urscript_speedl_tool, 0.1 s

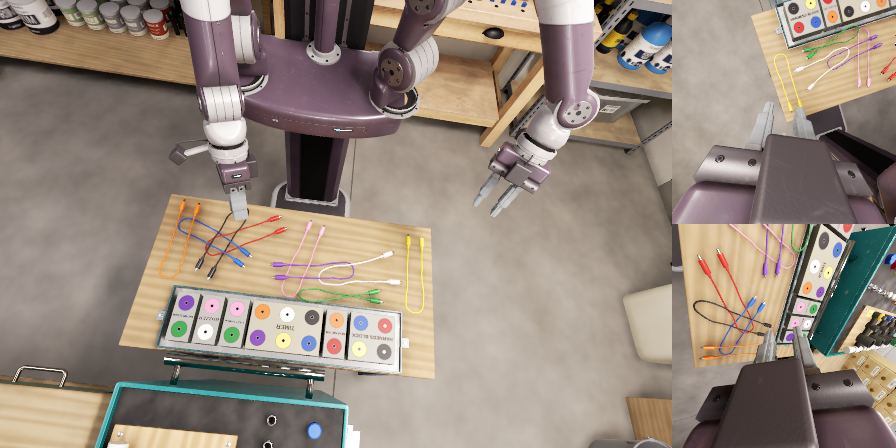R -136 639 317, 4 89 -45, 37 -43 -83, 26. L 380 581 328, -25 89 -38, -83 1 55, 30. Base. Camera 873, 10 90 42, 99 -11 0

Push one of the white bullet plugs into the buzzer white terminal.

speedl(in_tool([0.128, 0.106, 0.095, -0.58, 0.28, -1.37]), a=5) # right
rq_move(184) # right
speedl(in_tool([0.000, 0.000, 0.000, 0.00, 0.00, 0.00]), a=5) # left
rq_move(174) # left
set_base([0.000, 0.000, 0.00])
